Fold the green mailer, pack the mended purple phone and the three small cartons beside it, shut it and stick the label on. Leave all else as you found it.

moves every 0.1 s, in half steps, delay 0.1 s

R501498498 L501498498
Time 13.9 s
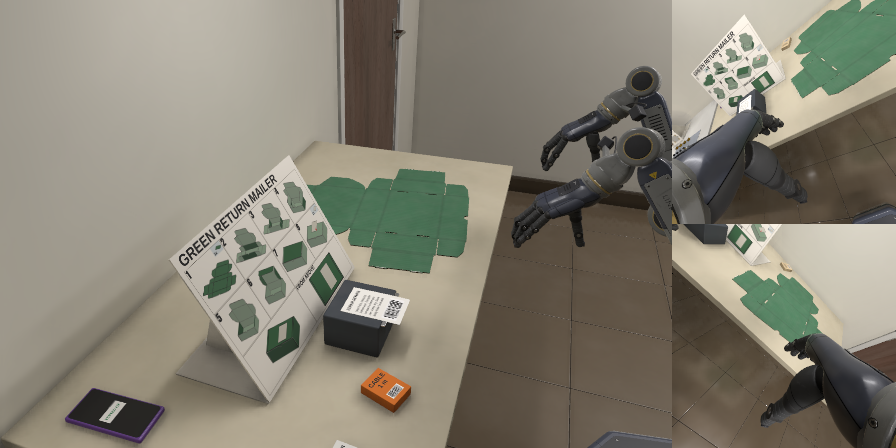C531 R637638553500600500402500520096t515488623i521606624m504606625r487607622l472604602e685650515 L599641478500600500598500480096t515512623i521394624m504394625r487393622l472396602e652645424

B502497499
L502500497 B506489495
B511477491
B516466487
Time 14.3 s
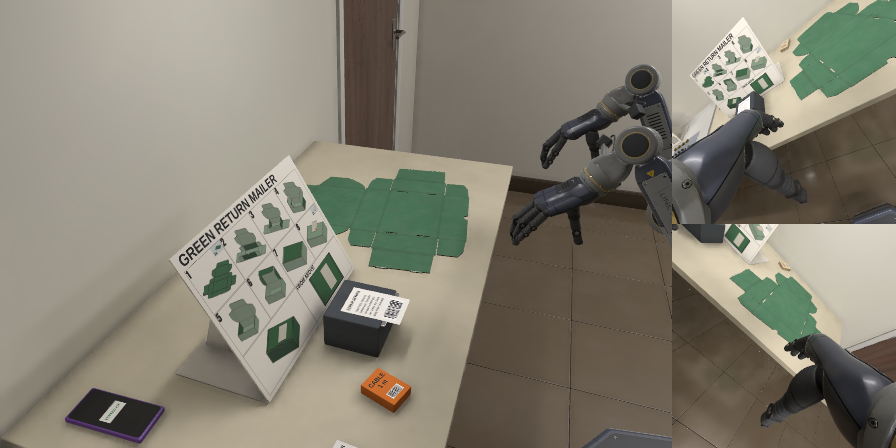C531 R637638557500600501402500521096t515488623i521606624m504606625r487607622l472604602e684650520 L598641483500600501598500479096t515512623i521394624m504394625r487393622l472396602e650645430

B520457483
R502504508 L501500510 B523451480
B525446478
B526444477
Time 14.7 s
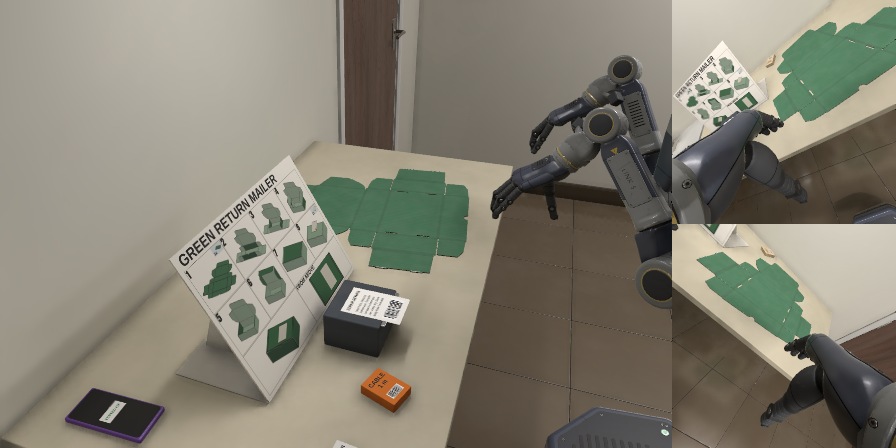C531 R638639581500600500403500526096t515488623i521606624m504606625r487607622l472604602e683650537 L595641509500600500597500474096t515512623i521394624m504394625r487393622l472396602e645645448

B526444477
B525446478
B523451480
B520458483
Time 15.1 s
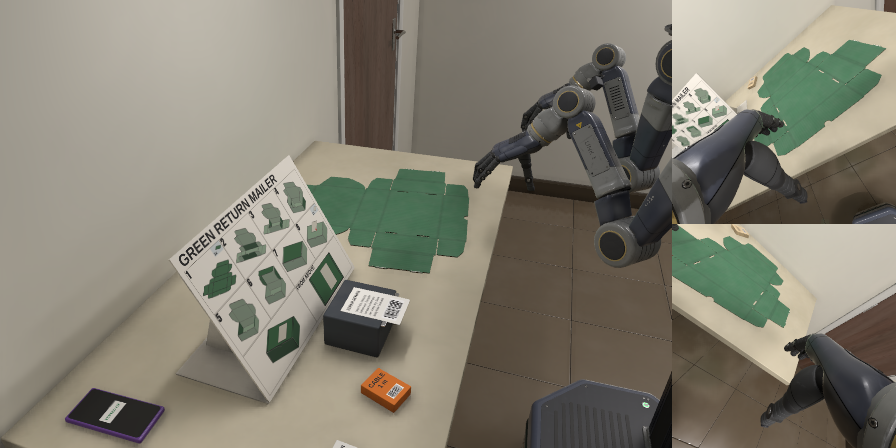C531 R642639615500600500406500533096t515488623i521606624m504606625r487607622l472604602e684650570 L593641546500600500594500467096t515512623i521394624m504394625r487393622l472396602e638645485

B515467487
B510477491
B506489495
hold
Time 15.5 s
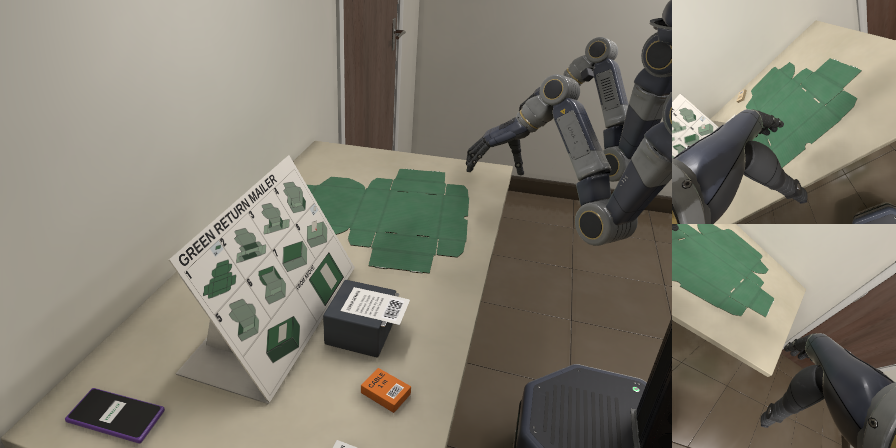C531 R644639629500600499407500536096t515488623i521606624m504606625r487607622l472604602e685650582 L594641561500600500593500464096t515512623i521394624m504394625r487393622l472396602e637645499

hold
hold
hold
hold
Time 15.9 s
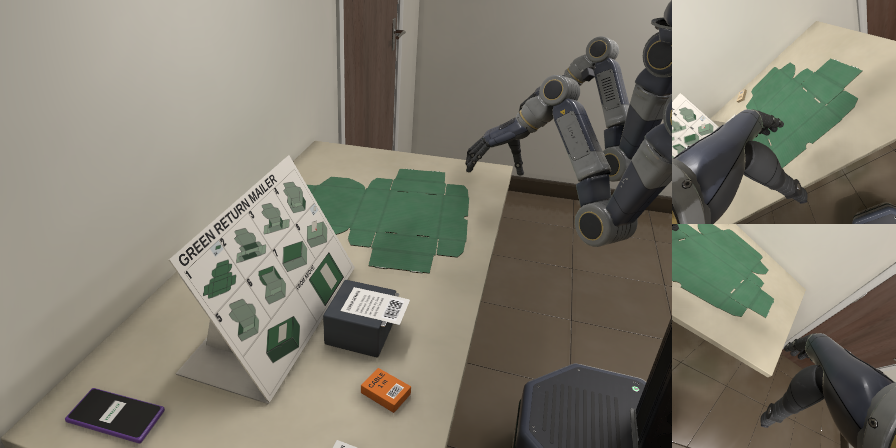C531 R644638627500600500407500536096t515488623i521606624m504606625r487607622l472604602e684650582 L593641560500600500593500464096t515512623i521394624m504394625r487393622l472396602e637645499

hold
hold
hold
R500500496 L500500496
